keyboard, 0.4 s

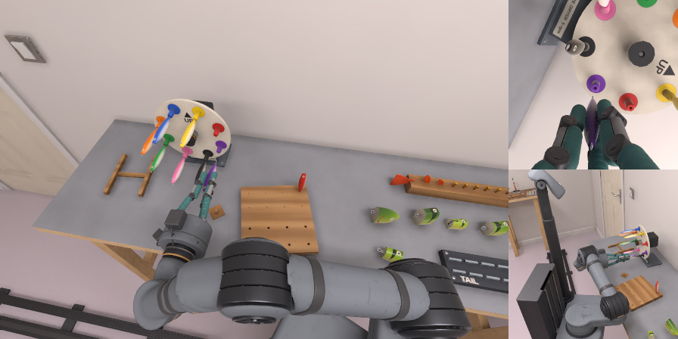R -116 528 375, 18 8 98, -93 -31 19, 16. Base. Camera 667, 0 79 61, 100 0 0

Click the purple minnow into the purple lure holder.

> a2 f5 w16 i4 l1 x16
